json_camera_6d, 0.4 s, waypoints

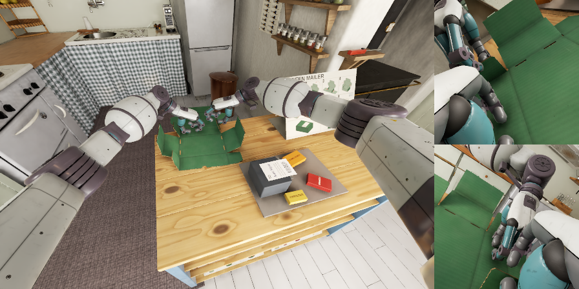R -11 -120 849, -33 67 66, -94 -22 -25, 8, tips 25 39 130, 26 82 136, 8 54 93. L -131 -70 873, 9 68 72, -97 22 -8, 9, tips 24 -38 133, 26 -80 136, 9 -55 93. Base. Head -13 45. Camera 572, 0 -71 -71
{"right": {"position": [-0.011, -0.120, 0.849], "rotation": [0.021, 0.704, -0.710, -0.943, -0.221, -0.247], "gripper": 0.008, "thumb": [0.025, 0.039, 0.130], "index": [0.026, 0.082, 0.136], "middle": [0.008, 0.054, 0.093]}, "left": {"position": [-0.131, -0.070, 0.873], "rotation": [0.217, 0.696, -0.685, -0.972, 0.221, -0.084], "gripper": 0.009, "thumb": [0.024, -0.038, 0.133], "index": [0.026, -0.080, 0.136], "middle": [0.009, -0.055, 0.093]}, "base": [0.000, 0.000, 0.000], "head": [-0.226, 0.790]}

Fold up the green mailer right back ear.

{"right": {"position": [-0.050, -0.110, 0.854], "rotation": [0.016, 0.707, -0.707, -0.825, -0.390, -0.409], "gripper": 0.013, "thumb": [0.025, 0.034, 0.134], "index": [0.026, 0.082, 0.136], "middle": [0.008, 0.054, 0.093]}, "left": {"position": [-0.130, -0.061, 0.883], "rotation": [0.215, 0.693, -0.688, -0.971, 0.227, -0.075], "gripper": 0.015, "thumb": [0.024, -0.033, 0.138], "index": [0.026, -0.080, 0.135], "middle": [0.009, -0.055, 0.093]}, "base": [0.000, 0.000, 0.000], "head": [-0.226, 0.790]}
